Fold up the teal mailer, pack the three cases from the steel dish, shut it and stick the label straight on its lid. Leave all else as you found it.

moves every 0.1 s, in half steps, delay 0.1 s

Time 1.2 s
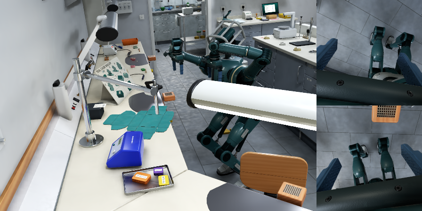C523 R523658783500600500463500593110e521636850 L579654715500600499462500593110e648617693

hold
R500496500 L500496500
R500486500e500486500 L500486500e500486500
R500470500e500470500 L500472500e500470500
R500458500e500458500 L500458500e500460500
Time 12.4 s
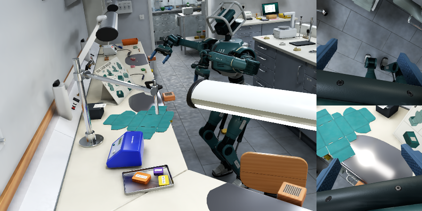C523 R487640795443562446425488565110e527622897 L552665714476597491462499593110e624626674

R543580576518538451500
R546568573518534455500
R546554565518530461500
R545544558517526467500
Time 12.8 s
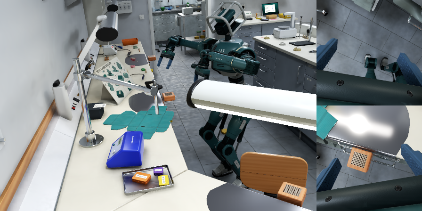C523 R497656812458586470445502583110e529624901 L552665714476597491462499593110e624626674

R539534549516520473500
R534526542515518479500
R528520534512514484500
R521512525509510488500
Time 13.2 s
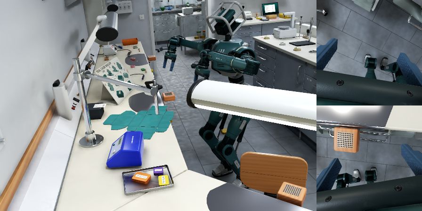C523 R506664823473595487460501591110e531625904 L552665714476597491462499593110e624626674

R513508515506506491500
R505504507
hold
hold
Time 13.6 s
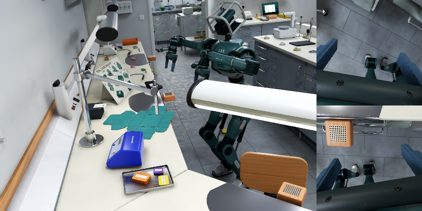C523 R507665825476597490462500593110e531625904 L552665714476597491462499593110e624626674

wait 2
B501503499
B502506497
B503508495
B504511494
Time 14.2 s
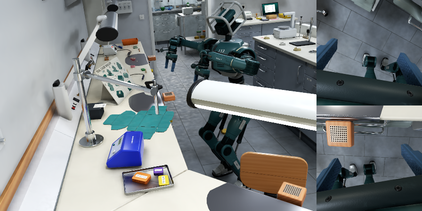C523 R507665824476597490463500593110e532625903 L552665712476597491463499593110e623626672

B505514493
B506517491
B506519490
B507521489
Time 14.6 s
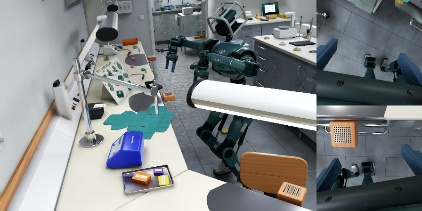C523 R508665819476597491465500594110e535625898 L550665707475597491465499594110e620626664

B508524488
B509526486
B510528485
B511530484
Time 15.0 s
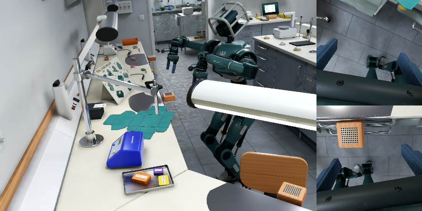C523 R509665812475597492469500595110e539625890 L546665698475597492469499595110e615626653

B512532483
B512533482
B512535482
B513536481
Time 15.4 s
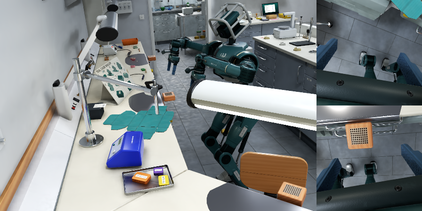C523 R510665803475597493474500597110e544625879 L541665687475597494474500597110e607626638

B514537480
B514538479
R500500500 B514539480
B514539480
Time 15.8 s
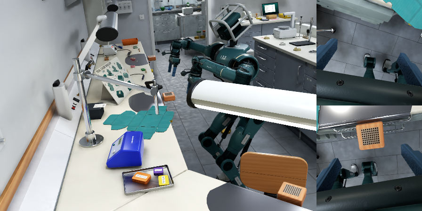C523 R511665793475597494480500598110e549625866 L534665675474597495480500598110e597626622

B514539479
B514539479
L500500502498500500500 B514540479
L500500500 B514539479
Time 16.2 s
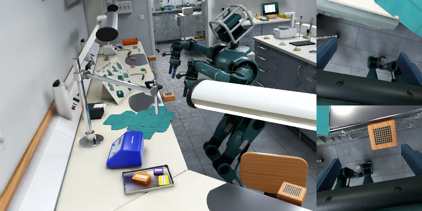C523 R510665781474597496486500599110e553625852 L526665663474597497487500599110e585625606

B514538479
B514538480
B513537481
B512536481
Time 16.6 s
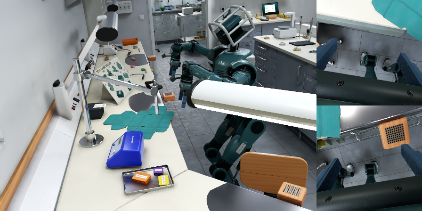C523 R509665771474597498493500600110e557625839 L518665651474597498493500600110e573625591

B512534482
B512532483
B512531483
B511530484
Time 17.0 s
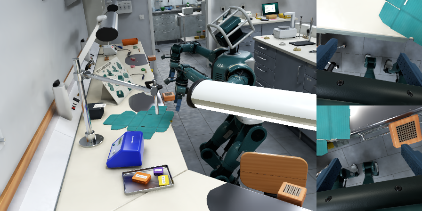C523 R508665762474597499498500600110e559625827 L510665642474597499498500600110e562625579

B509528486
B509526487
B508523487
B507521488
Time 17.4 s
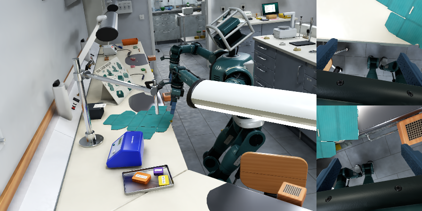C523 R507665755474597500502500600110e560625818 L504665635474597500502500600110e553625570

L500500500 B506518490
B506516492
B505513493
B504510495
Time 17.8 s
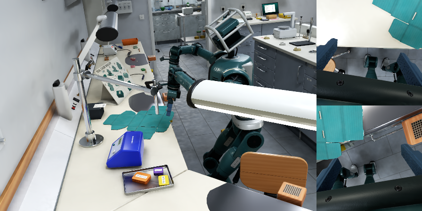C523 R506665750474597501505500600110e561625812 L499665630474597501505500600110e547625564

B502508496
B501505497
hold
hold
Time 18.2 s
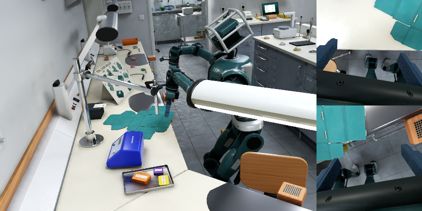C523 R506665749474597501506500600110e561625810 L498665629474597501506500600110e545625562

hold
hold
hold
R469512492501504504460 L461512519501504504460
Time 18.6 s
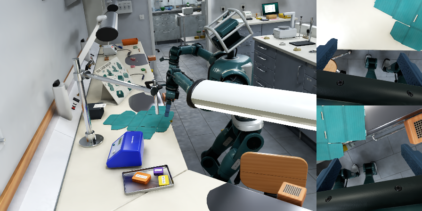C523 R506665749474597501506500600110e561625810 L498665629474597501506500600110e545625562

R438524483502508509460 L424524539500508508460
R424532480502508509460 L409532546500508508460
R428532481500508510460 L411532545502508511460
R433532480502510511460 L413532545504508511460e454508544
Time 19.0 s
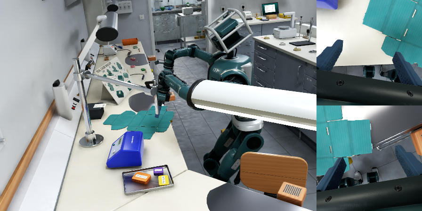C523 R491671745468595504512500599082e552627805 L481670638468595504512500599082e534627571

R432536482502510511460 L413534545502510511460
R430542481502508511460e461512471 L411540545502510511460
R436544483500508510460e463512470 L415546544502508511460
R440546483500508510460e464516468 L420552541502508511460
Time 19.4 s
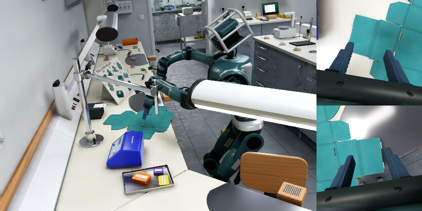C523 R478678741463593507517499598050e544629799 L464677647463593507517500598051e527629579

R440552483502508511460 L420556541502508511460
R442556484502506509463 L422560539502508511462
R448552485500506508500 L429558536502508511500
R469532492 L457534522
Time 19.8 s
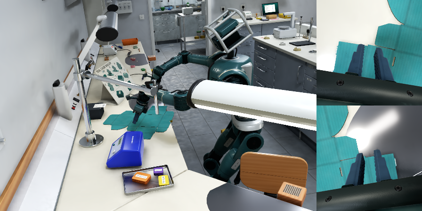C523 R465691737457590511524500597010e535635790 L445691656457590511524500597010e518637593

L484512507
hold
L500500500
R502502498 L498504500
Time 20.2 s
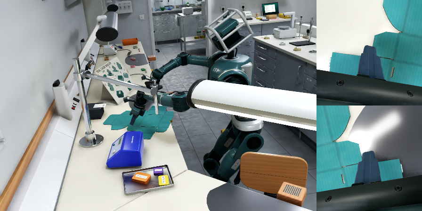C523 R463692737456589511524500597000e534635790 L444692657456589511524500597000e517639595

R519514479 L493518494
R537528459 L488534489
R546534446 L486538489500498500500
R544534448e484510478 L489534492
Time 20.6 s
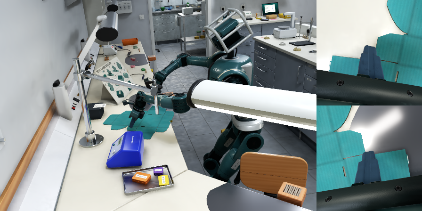C523 R470697730456589511524500597000e533638788 L441698655456589510523500597000e517642595

R540536455500498500500 L493530494
R532536466 L495528495
R519534479 L498524498
R506528493 L500518500e500504502
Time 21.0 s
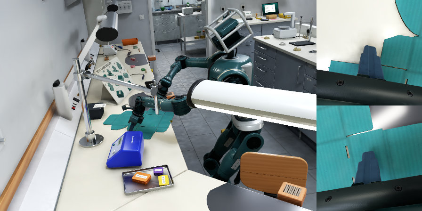C523 R477705722456589510523500597000e531641784 L440704654456589510523500597000e517645596

R502518498 L500510500e497498504
R500508500
L500510500
hold
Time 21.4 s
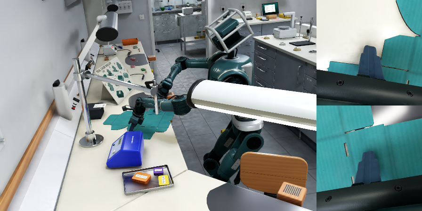C523 R477706722455589510523500597000e531642784 L440705654455589511523500597000e517644596

L500510502
R500512500 L503508513
R500516500 L507508526
L507506536
L507504534502500498500
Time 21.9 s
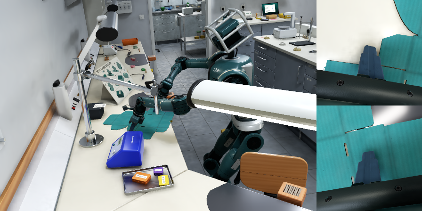C523 R477706722455588511523500597000e531642784 L441705657455589510523501597000e516644598

L503498523507500497500
L503490517515502497500
L504484519526502493500
L506484520535502491500
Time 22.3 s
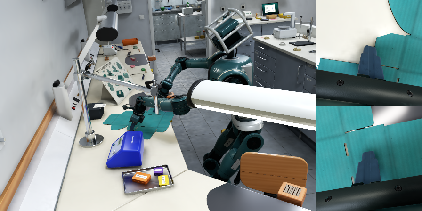C523 R477706722455589511523500597000e531642784 L441703659457589517522492597000e517645596

L506486520539502490500
L508490522539502490500
L507494524539502490500
L509500526537502489500e511524488
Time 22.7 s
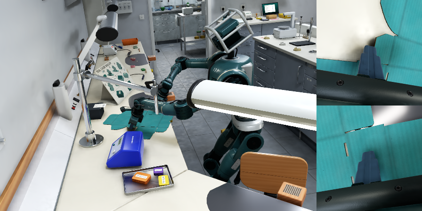C523 R477706722455589511523500597000e531642784 L441699660462583540520465591000e520649591

L510504529530502492500e508522493
L511508535520502494500e502516502
L504500531504500499500
L506494530489502502500
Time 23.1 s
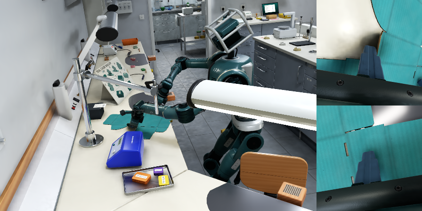C523 R477706722455589511523500597000e531642784 L443700665465578552519452586000e521651591

L506484538483502505500
L508478542483500505500
L509486547489500502500
L509502547
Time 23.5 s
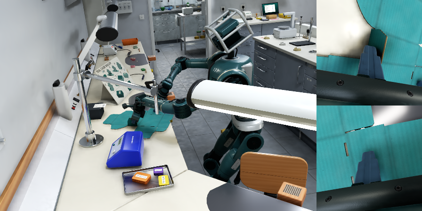C523 R477706722455589511523500597000e531642784 L445696674463582543521462590000e517647596

L508520542
L506532538
L505532526
L503526515
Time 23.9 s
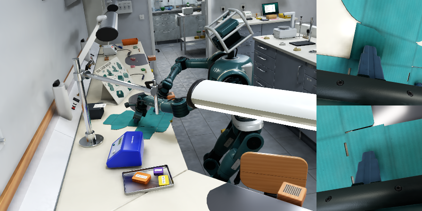C523 R477706722455589511523500597000e531642784 L447701682463582543521462590000e515650602

L501516506
L500506502
L498490491e499486494
R498512500 L494472480
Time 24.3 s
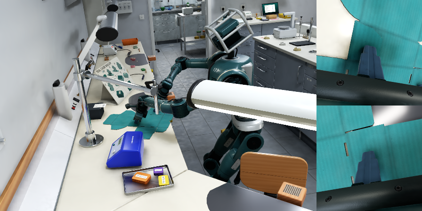C523 R477706722455589511523500597000e531642784 L447702682463582543521462590000e515650602

R488488508 L487466463
R475466521 L487476452
R455468540 L488490450
R444490554e509486514 L493502454498500502500
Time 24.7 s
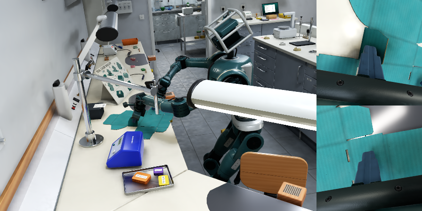C523 R472701726456589510523500597000e532640786 L444696673463582543521462590000e517647596

R439506559 L516508461485500503500
R444512552 L541508468472500506500
R469524532 L553504472465500509500e506464481
R490536510 L555506473466500507500
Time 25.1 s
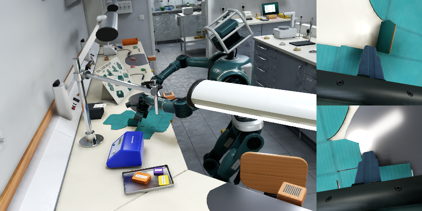C523 R461704737456589510523500597000e533640788 L452698665459587528523480595000e519643590

R500526500 L553512472468500506500
L546522475472500506500
L526534485483500505500
L509540496
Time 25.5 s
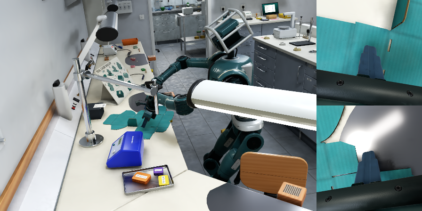C523 R461707737455589510523500597000e533641788 L461701661455589512523499597000e520641589

L502528502
L500514502498500498500
R500508498
hold
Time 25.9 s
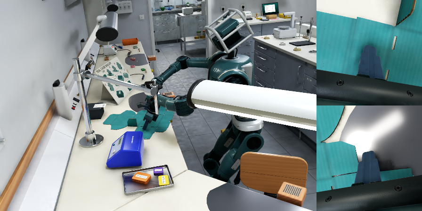C523 R461707737455589510523500597000e533641787 L461704660455589510523500597000e520642590

hold
R497508487
R493508476
R492506468
R492504468
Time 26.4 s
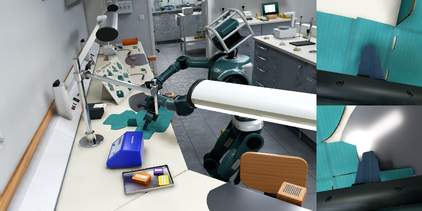C523 R460707735456589511524499597000e531642785 L461704660455589510523501597000e520642590

R494498478494498501500
R493490482485498503500
R497484483472498506500 L502514502
R500482482463498509500
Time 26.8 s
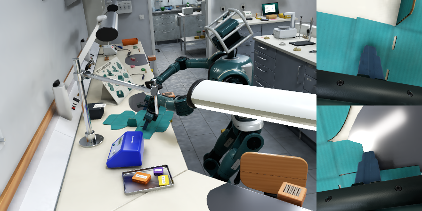C523 R459706733455589506524505597000e533642787 L461704660455589509522501597000e520642589

R500484482461498508500
R500486480461498508500
R500490480461498510500e530510531
R499496477461498508500e529514527
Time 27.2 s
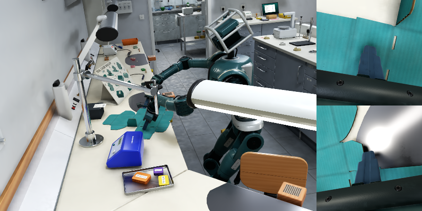C523 R459702732449584483523532592000e540645795 L461704660455589509522501597000e520642589

R497500473470496506500
R498506469481498504500
R494500470498500502500
R493492466511498496500
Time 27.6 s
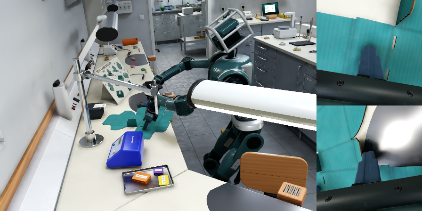C523 R458702728446578469520548585000e542647797 L461704660455589510522501597000e520642589

R490482461515500495500
R488478459515500495500
R487486454511500498500
R487502452504500499500
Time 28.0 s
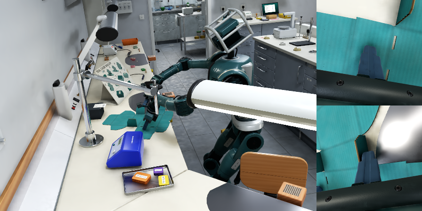C523 R456698719448582477521538590000e533645787 L461704660455589510522501597000e520642589

R489520457
R489530463e482512470
R493532474e486508477
R497526485
